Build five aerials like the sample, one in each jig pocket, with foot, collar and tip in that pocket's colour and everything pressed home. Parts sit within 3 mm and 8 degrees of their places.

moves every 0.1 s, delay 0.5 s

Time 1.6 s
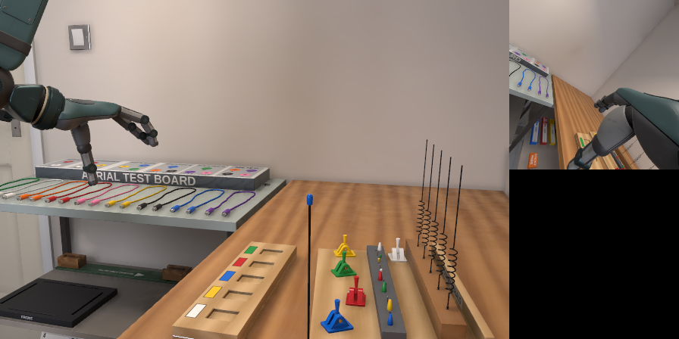C511 R443533454535588533570452554096t515488623i521606624m504606625e430418438

hold
B500500502
B500500509
B500500519
B500500528
B500500536
B500500544
R499500500 B500500552
R499500501 B500500558
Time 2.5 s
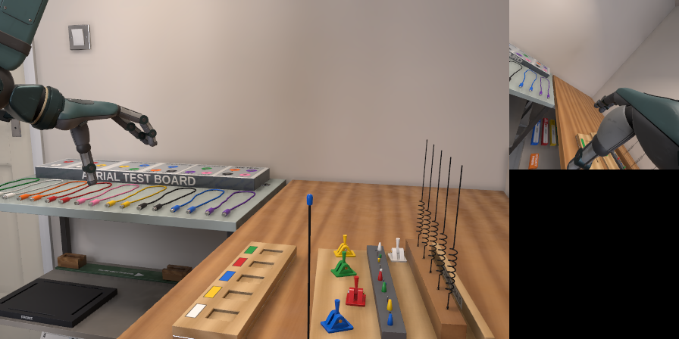C511 R441533457534588533568452555096t515488623i521606624m504606625e429418440

B500500564
B500500570
R500500500500500500500 B500500574
B500500578
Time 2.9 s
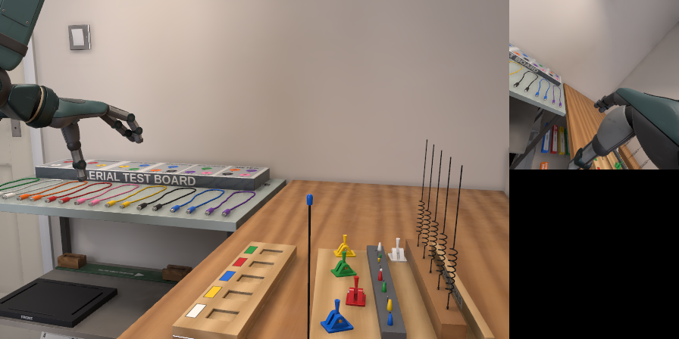C511 R431533467530588538560452564096t515488623i521606624m504606625e421418449

B500500580
B500500582
B500500582
B500500580
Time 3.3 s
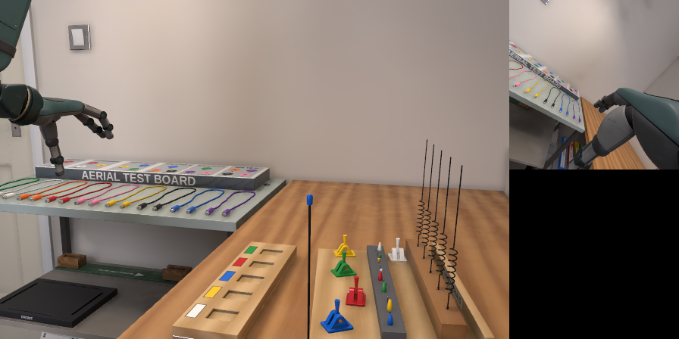C511 R413533482521588543546452575096t515488623i521606624m504606625e407418462

B500500578
B500500576
B500500573
B500500568
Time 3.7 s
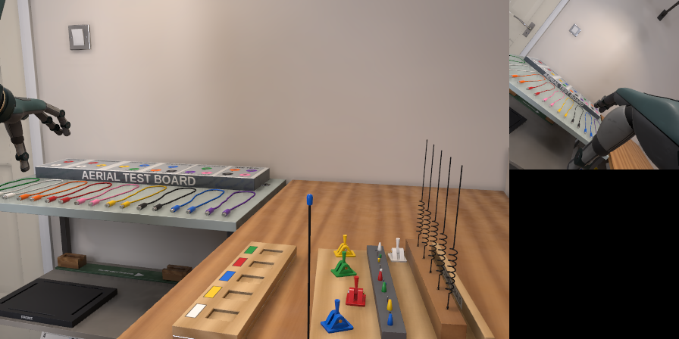C511 R388534493510588547526452584096t515488623i521606624m504606625e387418472

B500500562
B500500556
B500500549
B500500541
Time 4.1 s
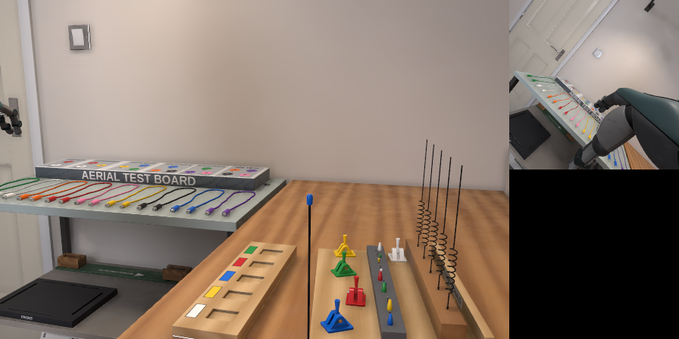C511 R360534498497588548503452588096t515488623i521606624m504606625e366418477

B500500533
R501499500 B500500524
B500500516
R501500500
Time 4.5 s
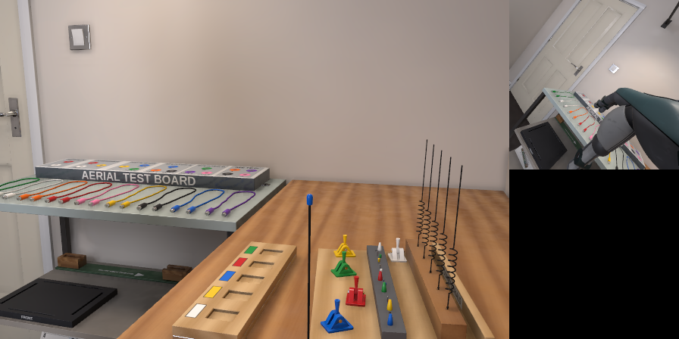C511 R344533497490588547490452587096t515488623i521606624m504606625e351418478

B506500501
B518500499
B531500499
B543500499
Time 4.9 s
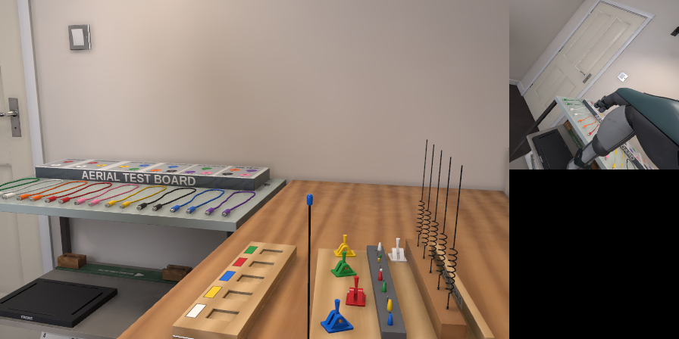C511 R335533496487588546484452586096t515488623i521606624m504606625e344417477

B552500499
B558500499
B561500499
B562500499
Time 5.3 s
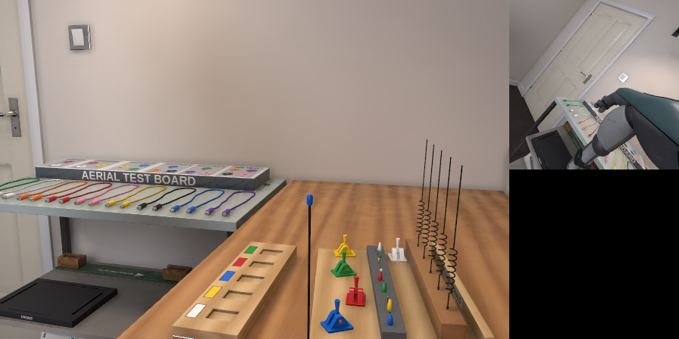C511 R338533502487588546483452586096t515488623i521606624m504606625e346417484

B559500499
B553500500
B545500500
B533500500
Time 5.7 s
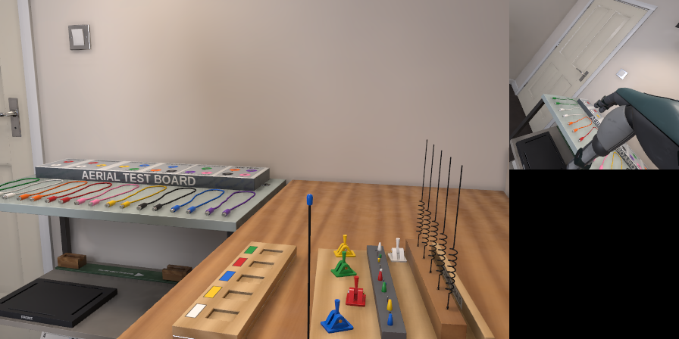C511 R348533525487588546484452586096t515488623i521606624m504606625e356417506

B520500500
B508500500
hold
hold
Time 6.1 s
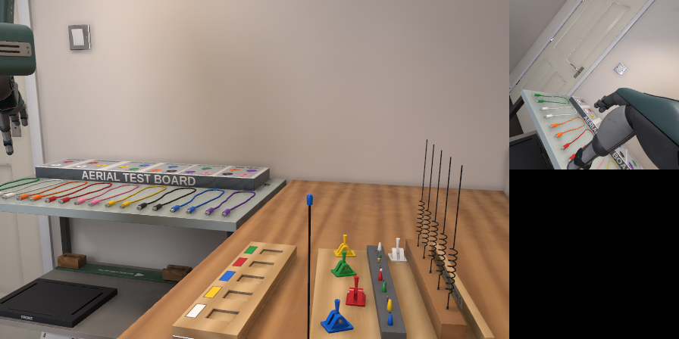C511 R357534547487588546484452586096t515488623i521606624m504606625e366417528

hold
hold
hold
hold
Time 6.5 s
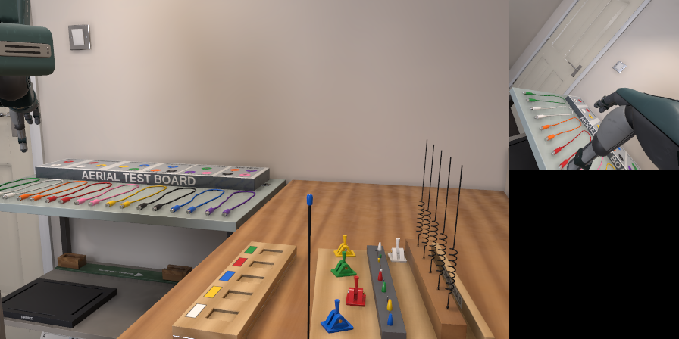C511 R359533551487588546484452586096t515488623i521606624m504606625e368417533

hold
Ri499500500m500491500
Ri497500500m500470494
Ri495500500m501448474
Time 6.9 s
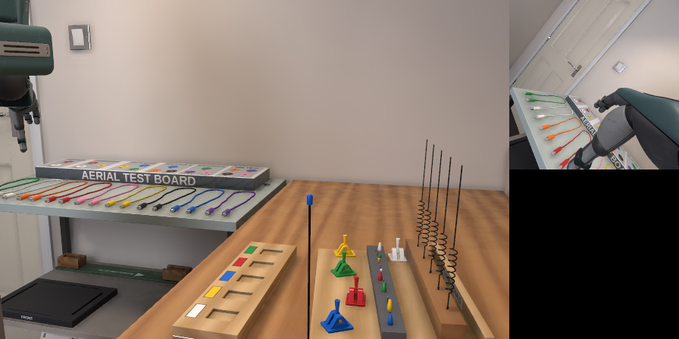C511 R359533551487588546484452586096t515488623i521606624m504606625e368417532

Ri495500500m502450454
Rm502471458
Rm501490475
hold
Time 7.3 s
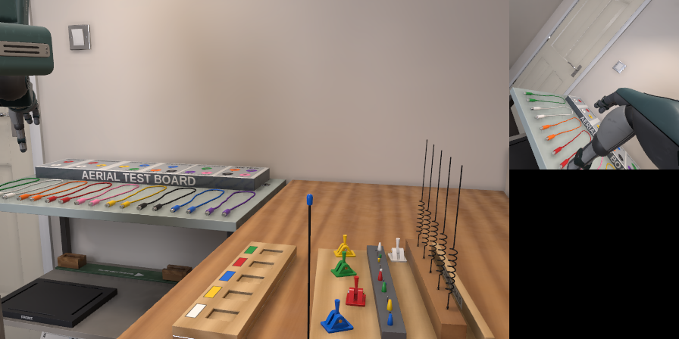C511 R359533551487588546484452586096t515488623i520606624m504594625e368417533

hold
Rm500500499
R504500501500501500500t500509502i500485502
R515501503499505501500t500512502i500483502
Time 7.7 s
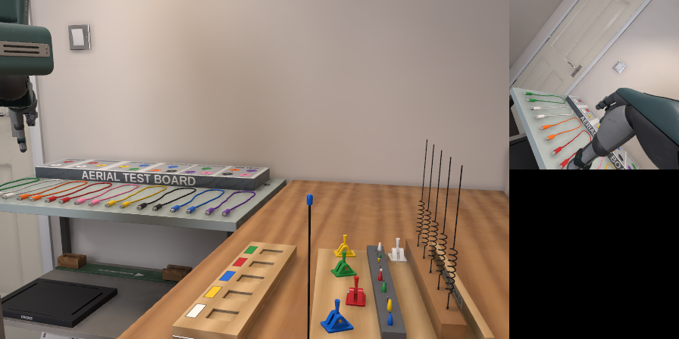C511 R359533551487588546484452586072t515488623i515605624m506544577e368417533

R527501505498510502500t500513501i500485501
R540502507497514503500t500510500i500489500
R548502507497516504500t500509500i500490500
R552502507497518504500t500510500i500489500
R554503505497518504500t500510500i500489500
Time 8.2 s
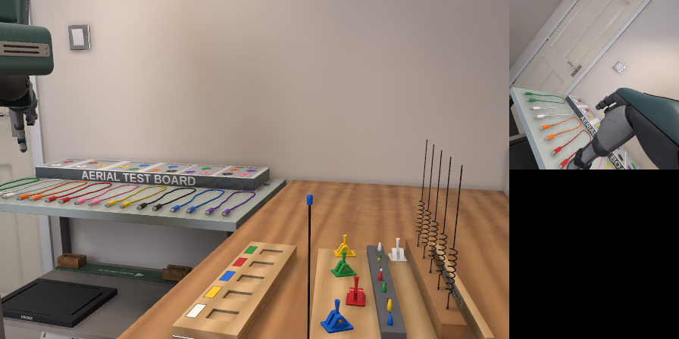C511 R361533552488588546485452587063t515492624i515597625m506543574e370417533

R554503503497518504500t500509500i500495500
R554503501498518504500t500509500i500494500
R554503497498518504500t500509500
R554503493498518504500t500500499i500495499
